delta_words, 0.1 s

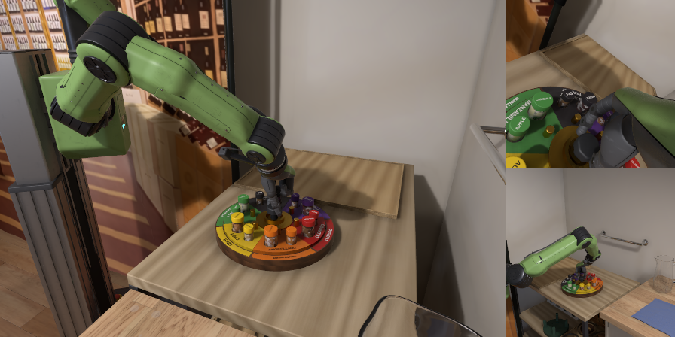R 42 371 659, 0 100 0, 39 0 92, 5, tips -2 32 124, 32 61 125, 6 45 70, -10 42 62. Base. Camera 444, -1 38 92, 100 2 0

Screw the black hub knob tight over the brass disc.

R right 0 tipaway 0 close 5t511506499i493492497m500500499r500500500 B500500500
